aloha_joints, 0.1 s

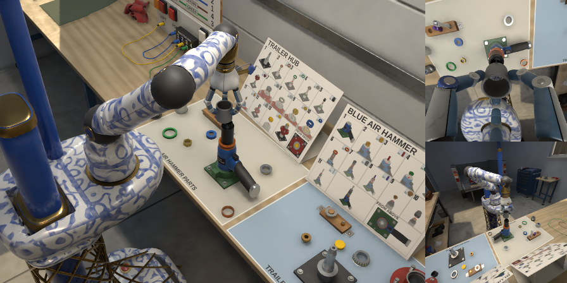R joints 78 48 97 116 130 -77 -13, 426 -64 301, 2 0 -100, -64 -77 -1, 46, tips 0 -31 146, 27 15 145, -27 15 146. Torso joints 591. Base. Camera -284 -983 1231, 43 59 -68, 81 -58 0
[1.355, 0.843, 1.693, 2.032, 2.273, -1.340, -0.230, 0.32, 0.000, -0.031, 0.146, 0.027, 0.015, 0.145, -0.027, 0.015, 0.146, 0.591, 0.000, 0.000, 0.000]

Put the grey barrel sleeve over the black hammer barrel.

[1.349, 0.846, 1.684, 2.030, 2.268, -1.337, -0.230, 0.22, 0.000, -0.016, 0.140, 0.008, 0.005, 0.137, -0.008, 0.004, 0.137, 0.591, 0.000, 0.000, 0.000]
